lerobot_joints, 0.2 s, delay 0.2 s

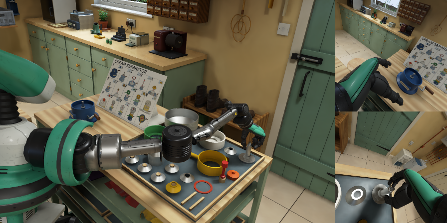R joints 110 76 -98 44 71 -61 35, 487 -781 80, 0 0 -100, 47 -88 0, 31, tips 15 23 124, 23 70 125, 6 70 125, -10 41 66, -21 39 59. L joints 47 76 -27 113 85 -41 66, 577 241 171, 24 -78 -57, -95 -30 1, 96, tips 15 12 123, 23 -106 124, 6 -106 125, -10 -40 66, -21 -39 60. Torso joints 193. Base. Camera -562 -569 738, 88 13 -45, 17 -98 5
{"right_j1.pos": 110.5, "right_j2.pos": 75.7, "right_j3.pos": -97.8, "right_j4.pos": 43.8, "right_j5.pos": 70.5, "right_j6.pos": -61.3, "right_j7.pos": 34.8, "right_grip.pos": 33, "right_thumb_x.pos": 15.2, "right_thumb_y.pos": 23.5, "right_thumb_z.pos": 123.9, "right_index_x.pos": 23.3, "right_index_y.pos": 69.7, "right_index_z.pos": 125.1, "right_middle_x.pos": 6.0, "right_middle_y.pos": 69.9, "right_middle_z.pos": 124.9, "right_ring_x.pos": -9.9, "right_ring_y.pos": 40.7, "right_ring_z.pos": 66.1, "right_little_x.pos": -21.0, "right_little_y.pos": 39.1, "right_little_z.pos": 59.2, "left_j1.pos": 47.4, "left_j2.pos": 76.1, "left_j3.pos": -26.8, "left_j4.pos": 112.6, "left_j5.pos": 85.2, "left_j6.pos": -41.4, "left_j7.pos": 65.8, "left_grip.pos": 100, "left_thumb_x.pos": 15.1, "left_thumb_y.pos": 12.3, "left_thumb_z.pos": 123.0, "left_index_x.pos": 23.2, "left_index_y.pos": -105.6, "left_index_z.pos": 124.3, "left_middle_x.pos": 6.0, "left_middle_y.pos": -106.2, "left_middle_z.pos": 125.3, "left_ring_x.pos": -10.3, "left_ring_y.pos": -39.7, "left_ring_z.pos": 65.6, "left_little_x.pos": -21.1, "left_little_y.pos": -38.6, "left_little_z.pos": 60.4, "t1.pos": 193.3, "forward.pos": 0.0, "left.pos": 0.0, "turn_left.pos": 0.0}

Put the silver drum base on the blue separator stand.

{"right_j1.pos": 107.7, "right_j2.pos": 76.1, "right_j3.pos": -98.0, "right_j4.pos": 44.3, "right_j5.pos": 71.6, "right_j6.pos": -58.9, "right_j7.pos": 35.9, "right_grip.pos": 33, "right_thumb_x.pos": 15.2, "right_thumb_y.pos": 23.2, "right_thumb_z.pos": 124.4, "right_index_x.pos": 23.8, "right_index_y.pos": 69.9, "right_index_z.pos": 125.7, "right_middle_x.pos": 6.0, "right_middle_y.pos": 70.4, "right_middle_z.pos": 125.4, "right_ring_x.pos": -10.4, "right_ring_y.pos": 40.1, "right_ring_z.pos": 65.6, "right_little_x.pos": -21.5, "right_little_y.pos": 39.0, "right_little_z.pos": 58.9, "left_j1.pos": 47.4, "left_j2.pos": 76.1, "left_j3.pos": -26.9, "left_j4.pos": 112.5, "left_j5.pos": 85.2, "left_j6.pos": -41.4, "left_j7.pos": 65.8, "left_grip.pos": 100, "left_thumb_x.pos": 15.1, "left_thumb_y.pos": 12.0, "left_thumb_z.pos": 123.1, "left_index_x.pos": 22.6, "left_index_y.pos": -105.7, "left_index_z.pos": 124.2, "left_middle_x.pos": 5.5, "left_middle_y.pos": -106.2, "left_middle_z.pos": 125.3, "left_ring_x.pos": -10.4, "left_ring_y.pos": -39.7, "left_ring_z.pos": 65.6, "left_little_x.pos": -20.6, "left_little_y.pos": -38.4, "left_little_z.pos": 60.9, "t1.pos": 193.4, "forward.pos": -0.1, "left.pos": 0.0, "turn_left.pos": 0.0}
